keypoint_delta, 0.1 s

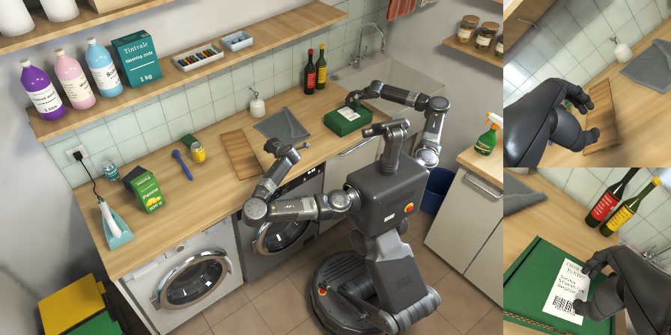R 468 1277 1672, -9 99 7, -46 -11 88, 44, tips 15 18 124, 23 76 125, 6 76 125, -10 40 66, -21 39 60. L 15 1209 1272, -19 91 37, 42 42 -81, 30, tips 15 -24 124, 24 -69 125, 6 -69 125, -10 -40 66, -21 -39 60. Base. Camera 1401, -5 72 70, 100 8 0

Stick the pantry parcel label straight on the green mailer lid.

R486501509523497491509504494t500500500i500501500m500500500r499500500l500499499 L500500500501502497497499504t500499500i500500500m500500500r500500500l501500500
